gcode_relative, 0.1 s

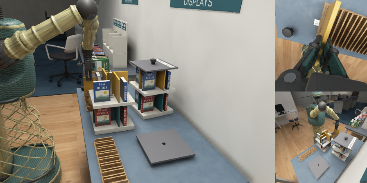R 570 36 151, 0 0 -100, -10 -100 0, 8. Base. Camera 275 -1562 725, 38 84 -39, 92 -40 4

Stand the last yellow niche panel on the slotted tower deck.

G91 G1 X0.2 Y-0.2 Z11.6 A0.0 B0.0 C0.0 S0.0
